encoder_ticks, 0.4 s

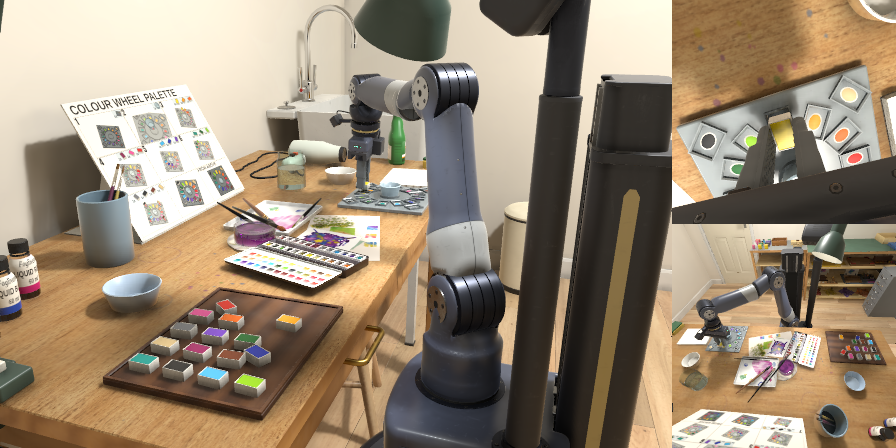R joints 49 22 68 -2 82 -49, 368 -362 44, 8 -13 -99, 0 -99 13, 19. Torso joints 128. Base. Camera -57 970 402, 33 -89 -32, -94 -35 -1
2605,2294,2821,2031,2980,1486,19,128,0,0,2048

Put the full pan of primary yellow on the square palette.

2606,2293,2837,2034,2961,1486,10,128,0,0,2048
